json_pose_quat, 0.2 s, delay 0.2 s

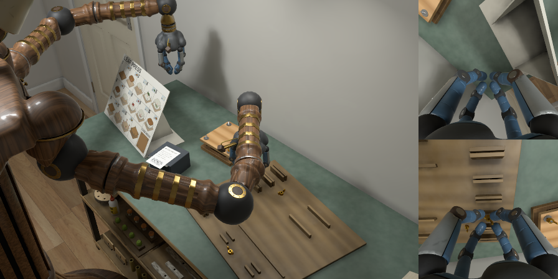R 686 -304 99, 0 0 -100, 85 53 0, 29, tips 0 -24 179, 19 0 176, 0 25 179, -20 0 177. L 804 283 239, 0 0 -100, -100 -8 0, 16, tips 0 18 179, 18 0 179, 0 -18 178, -18 0 179. Base. Camera -195 -1207 1193, 49 63 -60, 76 -65 -5
{"right": {"position": [0.686, -0.304, 0.099], "rotation": [0.002, -0.484, -0.875, -0.001], "gripper": 0.029, "thumb": [0.000, -0.024, 0.179], "index": [0.019, 0.000, 0.176], "middle": [0.000, 0.025, 0.179], "ring": [-0.020, 0.000, 0.177]}, "left": {"position": [0.804, 0.283, 0.239], "rotation": [0.001, 0.736, -0.677, 0.000], "gripper": 0.016, "thumb": [0.000, 0.018, 0.179], "index": [0.018, 0.000, 0.179], "middle": [0.000, -0.018, 0.178], "ring": [-0.018, 0.000, 0.179]}, "base": [0.000, 0.000, 0.000]}

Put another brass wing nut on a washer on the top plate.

{"right": {"position": [0.702, -0.210, 0.114], "rotation": [0.003, -0.484, -0.875, -0.002], "gripper": 0.015, "thumb": [0.000, -0.020, 0.177], "index": [0.018, 0.000, 0.176], "middle": [0.000, 0.020, 0.176], "ring": [-0.020, 0.000, 0.176]}, "left": {"rotation": [0.002, 0.736, -0.677, 0.000]}}
